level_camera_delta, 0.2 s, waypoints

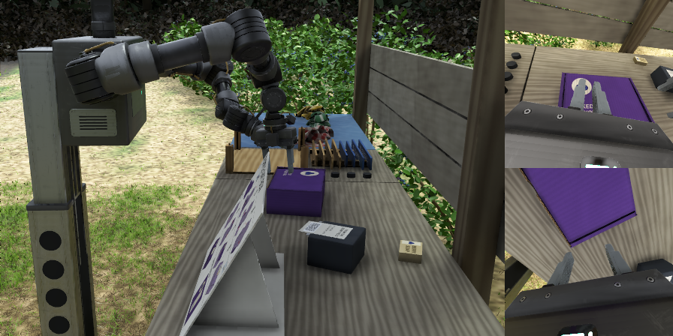R 82 416 1495, 10 99 -4, 92 -11 -37, 60. L 125 394 1694, 86 38 -33, -36 0 -93, 14. Base. Camera 562, 0 27 96, 100 -1 0

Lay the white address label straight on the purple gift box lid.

R499500502500500500500 L499500502500500500500 B498500469
